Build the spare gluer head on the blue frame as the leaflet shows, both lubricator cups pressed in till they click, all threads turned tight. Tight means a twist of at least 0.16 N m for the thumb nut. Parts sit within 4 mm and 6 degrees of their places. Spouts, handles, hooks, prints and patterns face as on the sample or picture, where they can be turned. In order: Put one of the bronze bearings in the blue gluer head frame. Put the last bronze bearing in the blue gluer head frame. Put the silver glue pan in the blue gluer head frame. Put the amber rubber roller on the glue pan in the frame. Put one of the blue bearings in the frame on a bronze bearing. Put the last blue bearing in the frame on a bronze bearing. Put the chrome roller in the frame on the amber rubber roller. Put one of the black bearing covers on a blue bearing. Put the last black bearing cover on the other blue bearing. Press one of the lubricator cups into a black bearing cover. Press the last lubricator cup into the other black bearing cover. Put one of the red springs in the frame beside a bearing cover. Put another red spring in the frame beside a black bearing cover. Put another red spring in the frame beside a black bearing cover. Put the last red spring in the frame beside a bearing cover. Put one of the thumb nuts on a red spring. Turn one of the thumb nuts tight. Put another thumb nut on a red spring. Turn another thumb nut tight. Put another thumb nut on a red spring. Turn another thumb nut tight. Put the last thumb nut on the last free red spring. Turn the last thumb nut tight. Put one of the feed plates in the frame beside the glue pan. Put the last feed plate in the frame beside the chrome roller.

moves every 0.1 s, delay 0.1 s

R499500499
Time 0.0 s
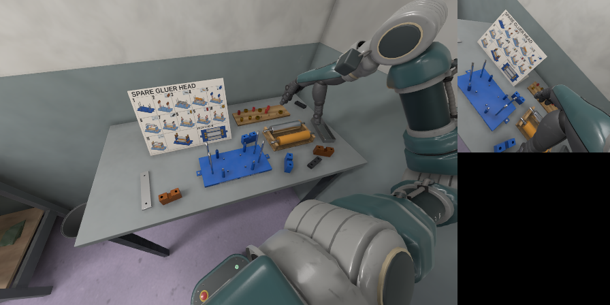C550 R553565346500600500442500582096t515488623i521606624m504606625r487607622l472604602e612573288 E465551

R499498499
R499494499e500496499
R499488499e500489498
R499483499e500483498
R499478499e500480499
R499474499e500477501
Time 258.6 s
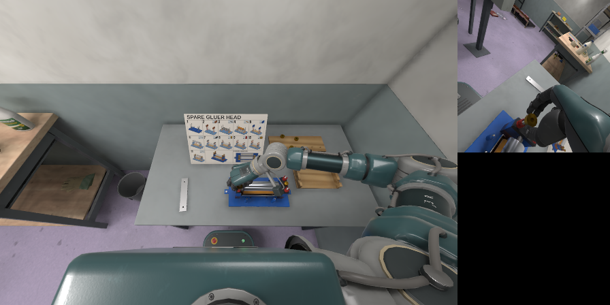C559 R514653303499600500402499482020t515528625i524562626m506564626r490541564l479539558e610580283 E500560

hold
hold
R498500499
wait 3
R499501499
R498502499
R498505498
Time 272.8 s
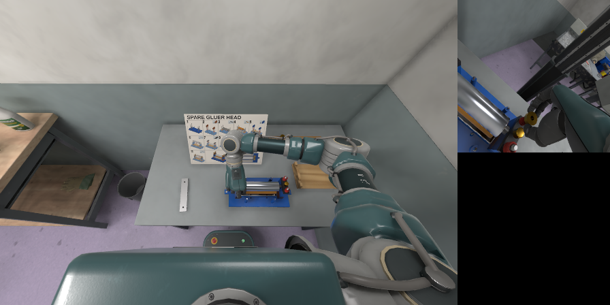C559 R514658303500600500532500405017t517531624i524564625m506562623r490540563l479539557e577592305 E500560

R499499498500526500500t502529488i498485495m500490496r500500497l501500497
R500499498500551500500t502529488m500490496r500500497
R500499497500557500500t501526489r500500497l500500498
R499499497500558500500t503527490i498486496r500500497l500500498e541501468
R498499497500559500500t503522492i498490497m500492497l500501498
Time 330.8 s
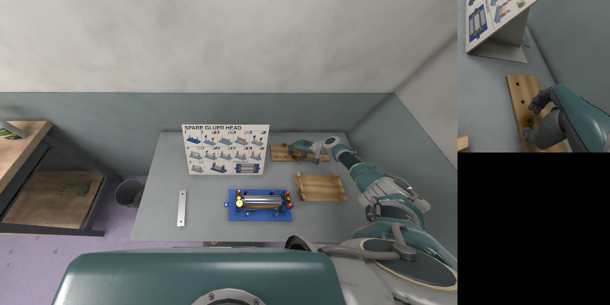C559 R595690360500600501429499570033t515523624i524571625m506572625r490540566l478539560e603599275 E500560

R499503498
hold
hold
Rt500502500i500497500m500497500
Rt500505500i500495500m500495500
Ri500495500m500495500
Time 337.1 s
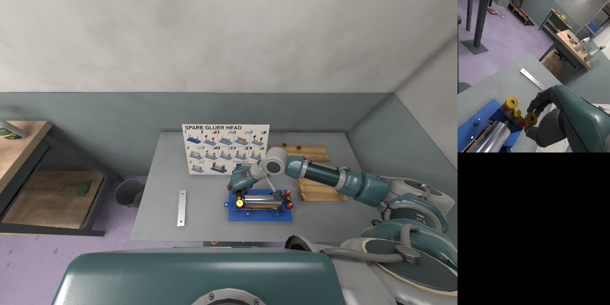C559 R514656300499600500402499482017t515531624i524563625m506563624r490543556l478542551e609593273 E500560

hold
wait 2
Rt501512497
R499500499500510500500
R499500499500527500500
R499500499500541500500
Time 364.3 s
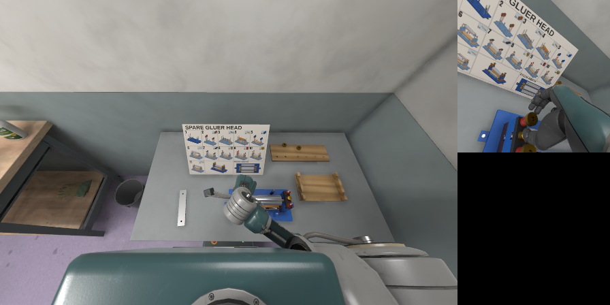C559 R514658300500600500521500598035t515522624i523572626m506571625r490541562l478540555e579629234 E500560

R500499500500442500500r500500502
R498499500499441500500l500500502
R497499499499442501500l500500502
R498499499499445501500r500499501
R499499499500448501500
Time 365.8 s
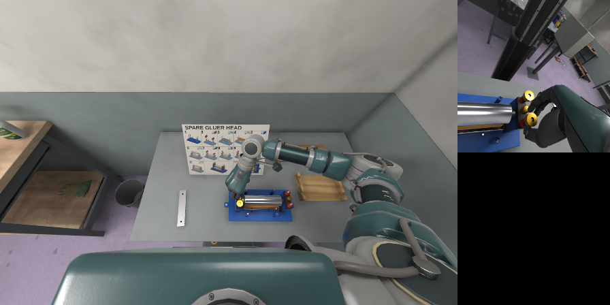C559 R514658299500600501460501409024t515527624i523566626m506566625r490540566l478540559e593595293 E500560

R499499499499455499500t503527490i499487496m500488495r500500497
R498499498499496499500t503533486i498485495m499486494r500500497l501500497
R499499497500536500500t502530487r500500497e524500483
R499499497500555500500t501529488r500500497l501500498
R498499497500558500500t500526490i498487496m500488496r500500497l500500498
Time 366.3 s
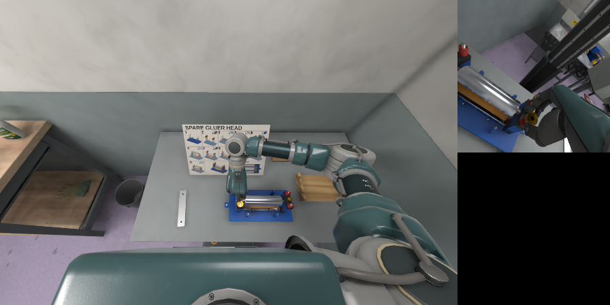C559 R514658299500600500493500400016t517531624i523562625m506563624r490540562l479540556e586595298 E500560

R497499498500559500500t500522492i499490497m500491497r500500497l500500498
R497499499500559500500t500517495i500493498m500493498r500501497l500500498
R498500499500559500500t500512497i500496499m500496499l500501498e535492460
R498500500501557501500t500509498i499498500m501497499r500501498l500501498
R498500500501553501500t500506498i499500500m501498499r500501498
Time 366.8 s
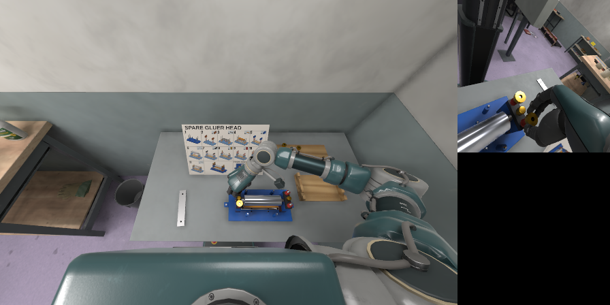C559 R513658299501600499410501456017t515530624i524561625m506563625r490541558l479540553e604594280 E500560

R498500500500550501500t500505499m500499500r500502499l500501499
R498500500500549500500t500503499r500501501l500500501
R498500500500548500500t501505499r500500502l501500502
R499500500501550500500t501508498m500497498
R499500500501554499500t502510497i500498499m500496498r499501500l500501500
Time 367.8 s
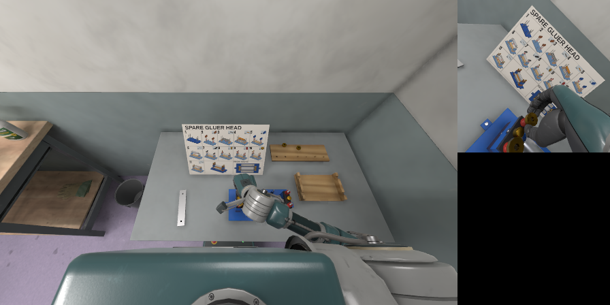C559 R513658300499600500488500599019t514529624i523562625m506564625r490543557l478542552e592621241 E500560

R500500500500494498500t500499500i500502500m500502500e508496505
R500501500500458498500t500498500i500503500m500502500
R501500500500444499500t500497500i500503500m500503500e565455533
R499500499499442500500t500495500i500506500m500505500r500499503l501500502
R498500498499441500500r500498504l501498503
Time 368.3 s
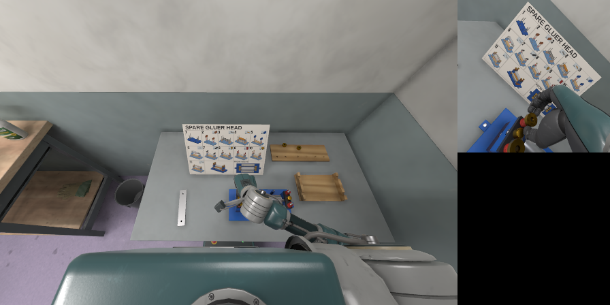C559 R514658301500600501472499596026t515526624i523566625m506567625r490543558l478541553e596618244 E500560

R497500498499443500500i500504500m500503500r500500504l501498503
R498499499499447501500r500501503l501498503
R499499500499450501500r500500502l500500502
R500499500500452501500r500500502l500500502
R499500499500452501500
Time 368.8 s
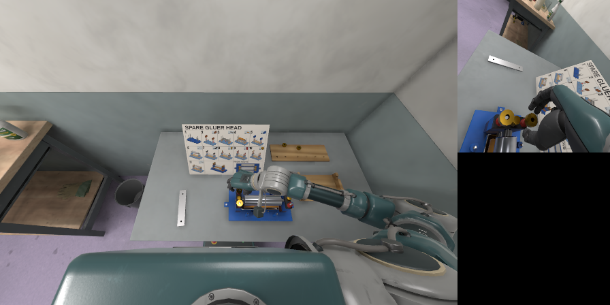C559 R513658300501600500403501523035t515522624i523571625m507572625r490541564l479539558e611594268 E500560

R499500498499449500500r500499501l500500501
R498499498499444500500t500501500r500499502
R498499499499441500500t500505500i500496500m500495500
R498499499499441500500
R499499498499441500500t500505500i500496500m500495500
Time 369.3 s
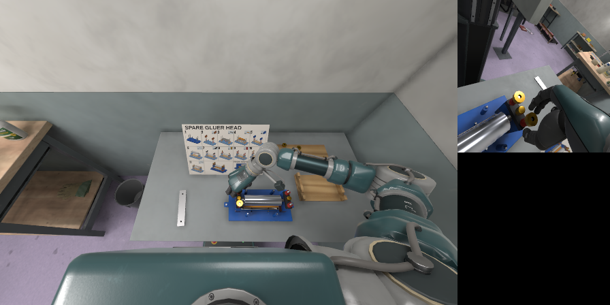C559 R514658300500600501418501443032t515523624i523570625m507570625r490541566l478539559e603592284 E500560

R499498498499441500500t500504500i500496500m500496500
R499499498499441499500t501500500i500501500m499500500
R499499498500441499500t501509497i500497499m500496498r500500499
R499499499500468499500t502521493i499491497m500491496r500500497l501501498
R498498499499511499500t503532487i498485495m499486494l501501497e506498497
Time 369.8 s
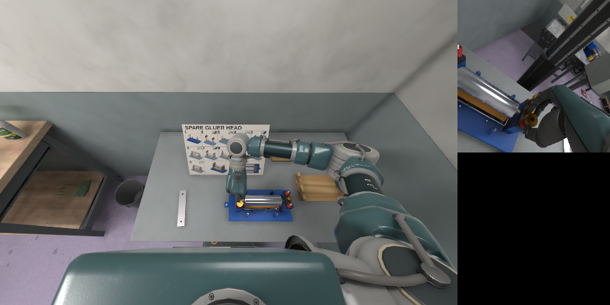C559 R514658299500600501508501400022t516528624i523566625m506565625r490541566l478539559e583593301 E500560

R499499497499541500500t501531487i498487496m499486494r500500497
R499499497500550500500i498486496m499485494r500500497l501500498
R498499498500552500500t501531487r500500497l501500498
R497499498500552500500t502530487i499488496r500500497l500500498
R498499499500552501500t502526490i499491497m500489496r500500497l500500498e535494465
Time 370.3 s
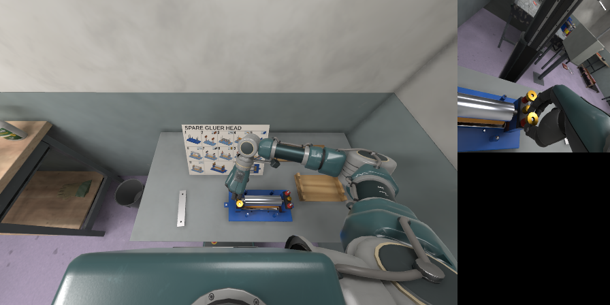C559 R514658299501600500452501412016t516531624i523562624m505562624r490541561l479540555e594594292 E500560

R498499499500552501500t501520493i500494498m500492497l500500498
R498499499500552500500t500514496i500497499m500494498r500501497l500501498
R498499499500551500500t500510497i500499499m500496498
R498500499501549500500t499505498i500501500m500498499l500501499
R498500500501548500500t501505499m500497499r500501499l500501499
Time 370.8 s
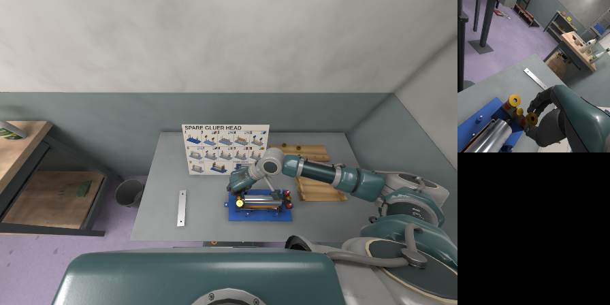C559 R513658300501600499401501486018t515530624i524562624m506564625r490541557l478541552e609592275 E500560

R498499499500549500500t504511497i499497499m500494498r500501500l500501500
R498500499500550500500t506520493i498490497m500491496
R498500498500552500500t507526490i498488496m500489495
R498500498501553500500t509525491
R498500499501554500500t512525491i498489497r499501499
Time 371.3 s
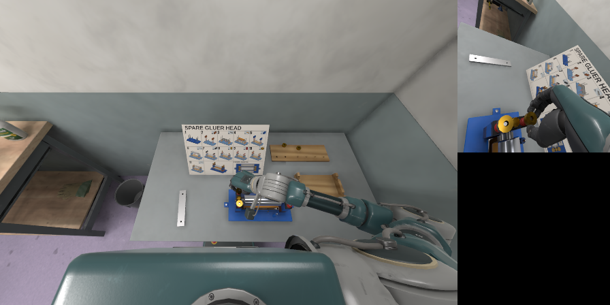C559 R513658300500600499426501567015t510532623i524563624m506561624r490542557l478542552e609602256 E500560

R498499499500554499500t515522493m499491497l500500499
R497499498500546499500t516518494i498491497m499494498
R495499497500526499500t508510497i499495499m500499500
Rt508505499i499497499m501503501
Rt508503499i499498499m501503501
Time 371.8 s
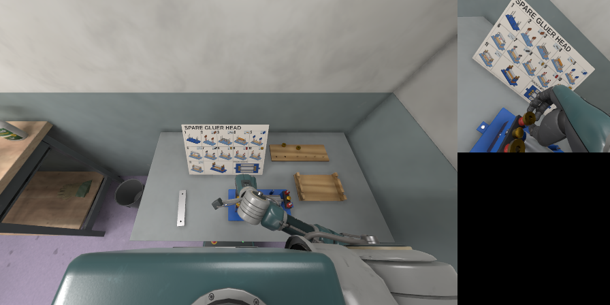C559 R514658300500600501495499600011t508534623i524563625m505557623r489543556l478542551e590622241 E500560

Rt508502500i499499499m500503501
R496500499499508500500t506500501i499499500m500503502r500499501l501499502
R496501500500526500500t505504500m500501501r500499502e469519492
R496501499500534500500t502504500m500499500r500500501l500500501e458523490
R496501499499523500500t501502499i501500500m500499499r500501499l500501499
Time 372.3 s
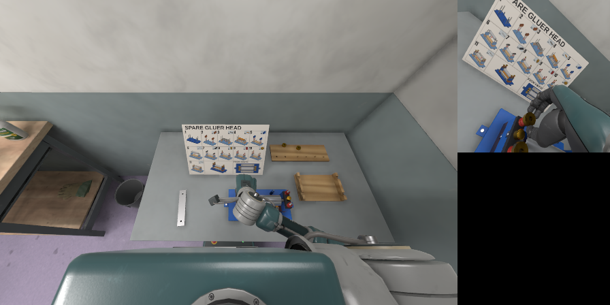C559 R514658301499600501512499599018t510530624i524564625m506561625r490542557l478541552e584626240 E500560

Rt502500500i501501500m500500499
Rt503500499i500502499m500500499l500500499
Rt502500500i500503500m500502500
Rt502499500i500504500
Rt503495500i500506500m500508500r500499502l500500501
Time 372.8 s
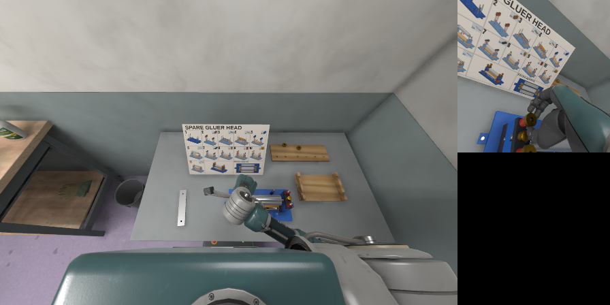C559 R514658301499600501532500595021t508528623i524566625m506562624r490543557l478541551e578629238 E500560

R498501499500500499500t505494500i500503500m500508500r500500504l501497503
R499500499t505495501m500506501r500498505l501499504
Rt503498501i500501501r500500504l501498504
Rr500500502l501500505
Rm500501500r500500502
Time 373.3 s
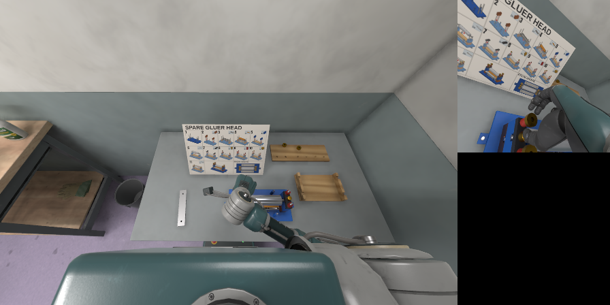C559 R514658301500600501532499595035t514522624i524571625m506571625r490541562l478539555e577629238 E500560

Rr500500502
Rl500500501
Rr500499501
R499500499500492500500r500499501
R499500498500474500500
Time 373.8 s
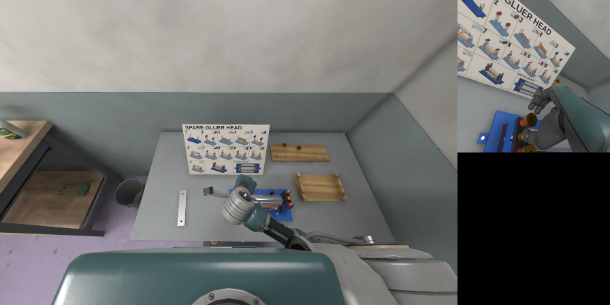C559 R514658300500600500531500595035t514522624i524572626m506572625r490541565l478539559e577629238 E500560

R499500498500458500500r500499501
R500500499500450500500e560459524
R499500499500449500500
R499500499499449500500
R498500499499449501500t501505500i500494500m500496501
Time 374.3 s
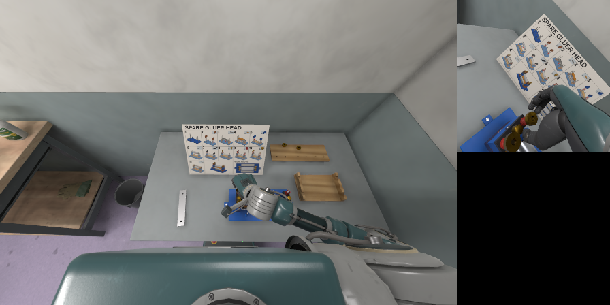C559 R513658300501600500455500590035t514522624i524572626m506572625r490540566l478539559e599614247 E500560

R499499500500449501500t501511500i500488500m500491501
R500499501500457501500t500511500i500493500m500489500
R500499500500476501500t500505500i499494500m500494500
R499499499t500504499i499495499m500499499
R498499497500498500500t501517494i498488496m500494496r500500498l501500499
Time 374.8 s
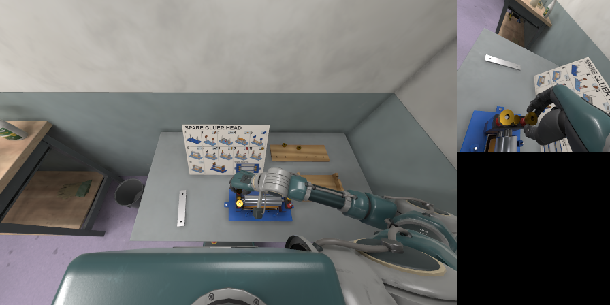C559 R514658299500600500410500543019t515529625i524564627m506563626r490540566l478539559e611597262 E500560

R498500497500502500500t502524490i498485494m500490494r500500497l501500497
R498500498500509500500t503525490i497484494m500489495r500500497
R498499498500516500500t504528489i497483494m500488495r500500497l501500497
R498499498500519500500t506531487i496482493m499487494r500500497
R498499498500520500500t507532486i497481493m499486494r500500497l500500498e495511488
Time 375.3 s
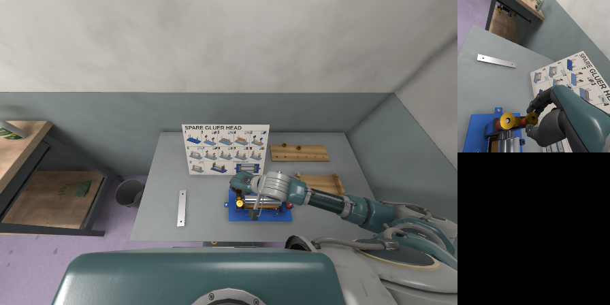C559 R513658299500600500417500555016t512531624i524562626m506563625r490540562l479539556e611599259 E500560

R498499499500520500500t509532486r500501497l500500498
R498499499500519500500t511532486m500485493l500501498
R498498499500519500500
R498498499500520500500t515531486i495485494m499484493r500501498l500501498
R498499499500520500500
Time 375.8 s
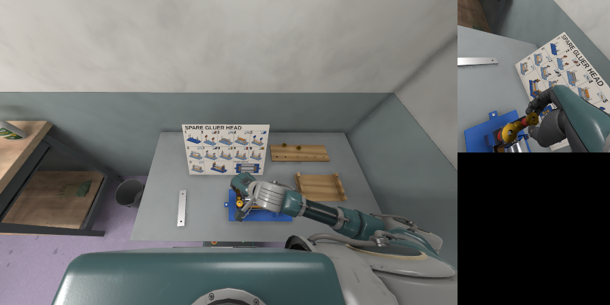C559 R513658299499600499442500582015t507532623i525559625m507564625r490541558l479540552e606608251 E500560

R498499499501520500500t517529488i496487495m499484493l500501499
R499499501501520499500m499483492r499501499l500501499
R500499501500520499500t510530486i497487494m499481491
R500499501500519499500
R500499501500519499500
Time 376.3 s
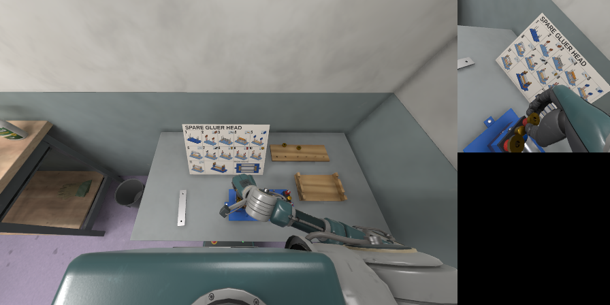C559 R513658299499600500470500595015t514532623i524558625m506566626r490542556l478542551e599615246 E500560

R500499501500520500500t511532486m499480491r500501500
R502499500500520499500t499523490m499479490
R503500497500520499500t494513494i498488495m500483492e479514493
R502500496500520499500t494512495i499488496m500484493
R502500497500519499500t493511495i499488496m500485494
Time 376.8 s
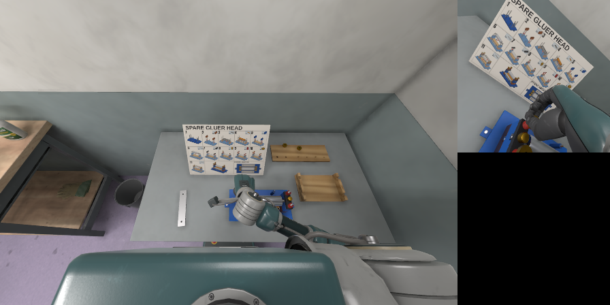C559 R512658300499600501504499600000t525549618i522555624m507562625r490543556l478542551e589624241 E500560

R502501496499516499500t493509496i499489496m499485494
R502501496499509499500t492504499i498491497m499488495r500501499
Rt491499501i499493498m499490496
Rt491495503i499495499m499492498
Rt491493503i500496499m499493498
R500502495t491492503i499497499m499494498r500499500
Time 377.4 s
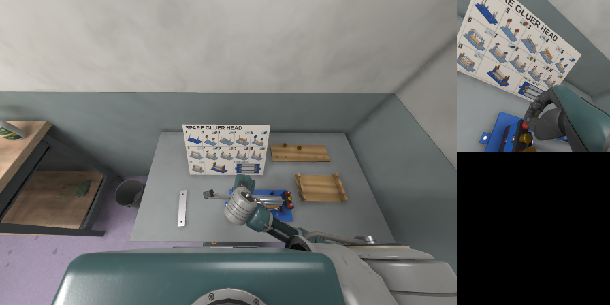C559 R512657301499600501522499598000t525547620i524556626m507562626r490544556l478542551e581628238 E500560

R498502496t490487504i500504500m499500499r500498503l501499502
R496502496t490478505i501512500m500507499r500498507l501498505
Rt490475505i501515500m500510499l501498508
Rt490472504i500511500m500509500
R499503494t489470504r500500502
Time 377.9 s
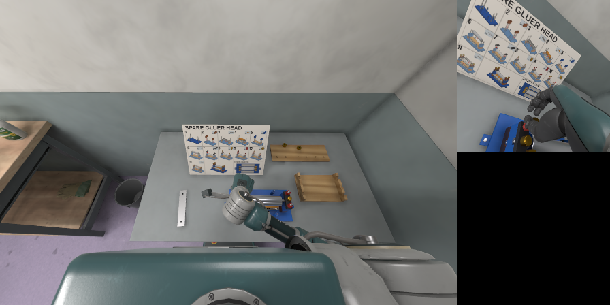C559 R511657301499600501522500597021t520534623i524569626m506570625r490541562l479539557e579629239 E500560

R500501498t496489500r500500502
R504500499t500501500r500500502l500500501
R506500499t502505500
R504500498r500499501
Rr500499501
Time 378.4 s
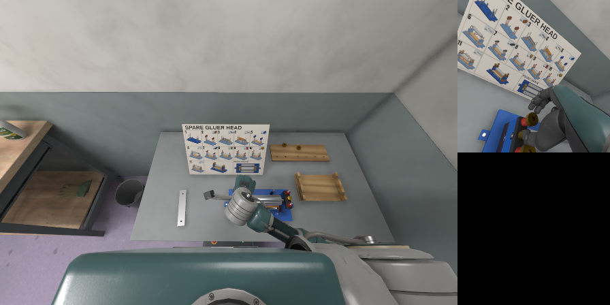C559 R513658300500600500522500598038t514520624i524572626m506573625r490541565l479539560e580628239 E500560

hold
hold
R499500500500483500500t500501500m500499500
R499500500500467500500e544474516
R501500500500459500500t500501500
R501500500500458500500t500503500i500496500m500497500
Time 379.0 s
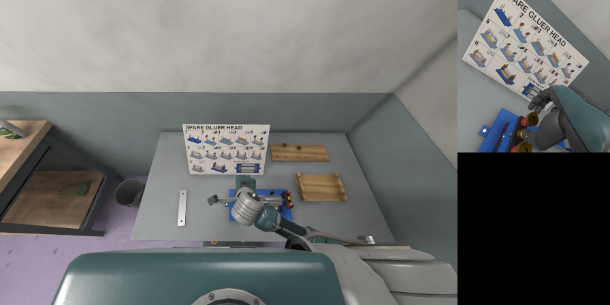C559 R514658300500600500499500600036t515521625i524572626m506572625r490540566l479539560e589623242 E500560

R499499499500457500500t500508500i500491500m500492500
R498499499500460501500t500507500i500493500m500494500
R499499499500474501500t501510498i499495499m500495499r500500499l500500499
R499499499t500501500i500497500m500498500r500500501l501500500
Rt500503499i500497499m500498499r500500501
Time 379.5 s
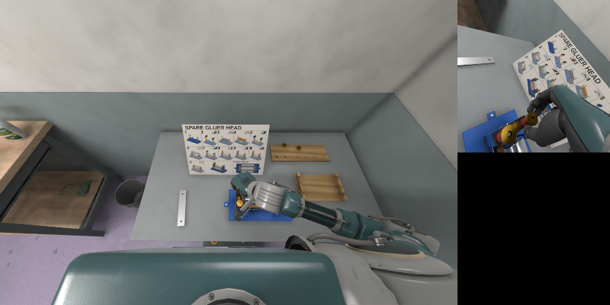C559 R513658300500600500438500579021t516529624i524564626m506565625r490540565l479539559e606607252 E500560

R498499499500501500500t501516495i499491497m500492497r500500499l500500499
R498500499500507500500t502529489i498486495m499487494r500500497l500500497
R498499499500514500500t503533486i497484494m499484493
R498499499500518500500r500500497l501500497
R498499499500518500500t505532486m500483493r500500497e488514491
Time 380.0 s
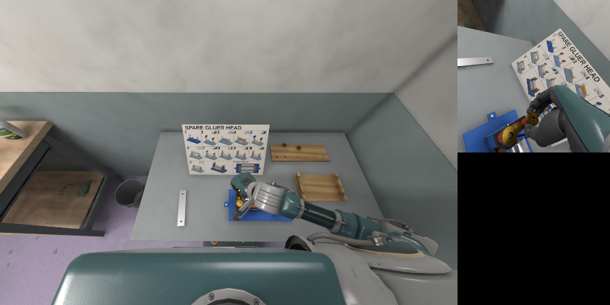C559 R513658300500600500445500583016t514531624i524561625m506563625r490540563l479539557e605609250 E500560

R499499500500518500500m500483492r500500497l501501498
R499499500500518500500t508532486r500500497l500500498
R499499500500518499500
R499499500500518499500t511533485m498481491r500501497l500500498
R499499500500518499500
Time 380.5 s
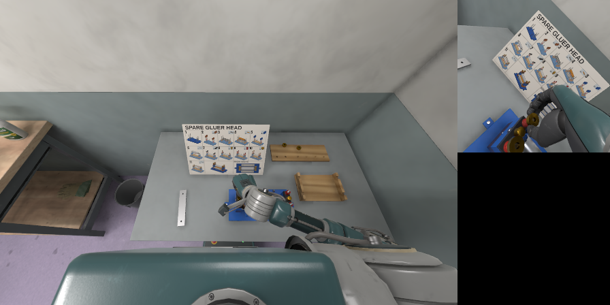C559 R513658300499600500477500597015t508531623i523559624m508565625r490540559l479539554e595619244 E500560

R499499500500519500500t515533486i498489496l500501498
R499499500500519500500
R499499500500518499500t518533485m498480490r499501499l500501499
R499499500500518499500
R499499500500518500500t519531486i497491496r500501499l500501499e480511496
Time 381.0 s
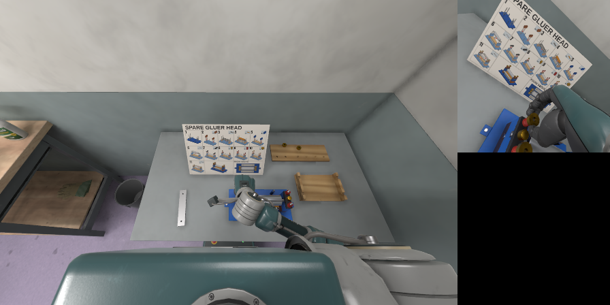C559 R512658300499600500505500600014t507532623i524557624m508565625r490541557l478540551e586625240 E500560

R500499500500512500500t520530487r500502499
Rt522529487i497492497l500501500
Rt507527488i498492497m496477489
Rt493514493i498490496m497485493
R498500494t495511495i498488495m500487494
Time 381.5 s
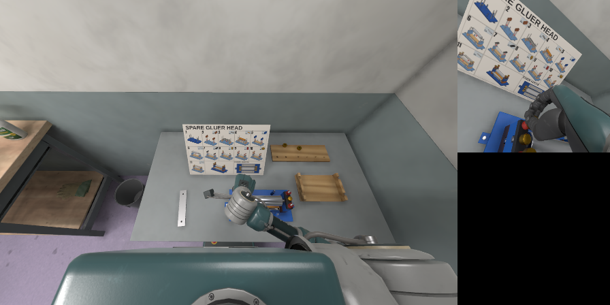C559 R513658301499600501522500597000t527551617i522556624m505559623r490543556l478542551e581628238 E500560

R495501494t493502500i499494498m502493497r500499502l500499501
R493501495t490484506i501507501m501505501r500499504l501498505
Rt488471507i502515501m501513501r500497507l501497506
Rt489470507i502514501m501513501r500498507l501498506
Rt489469506m500510501r500499505
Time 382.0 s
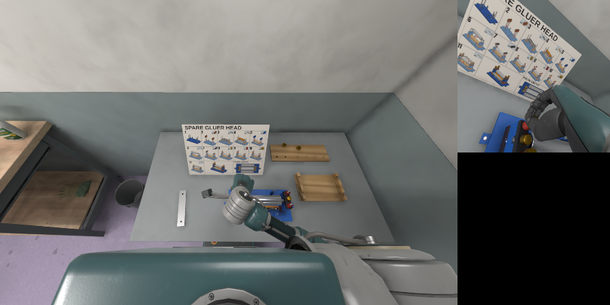C559 R511657301499600501522499597003t524546619i523563625m506565624r490541560l478540555e578629239 E500560

Rt494484502m500503501r500500502
R503500498t499497500i500501500r500500502l500500501
R507500498t501503499m500499500r500500501
Rt501504500
hold
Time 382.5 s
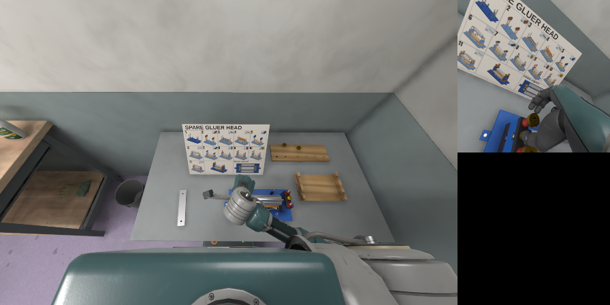C559 R513658300499600500522500598039t514519624i524572625m506573625r490540566l478539559e580628239 E500560

hold
hold
hold
hold
R500492499
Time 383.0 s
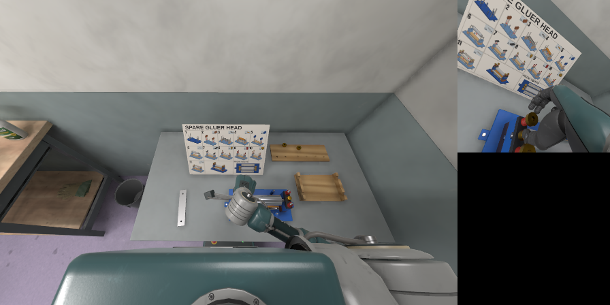C559 R513658300499600500522500598037t515521625i524572625m506573625r490540566l478539559e581628239 E500560

R501483501
R507474508501498500500
R514471516500497500500t500499500i500501500m500501500
R524477526500496499500
R531487533500495499500e531481519
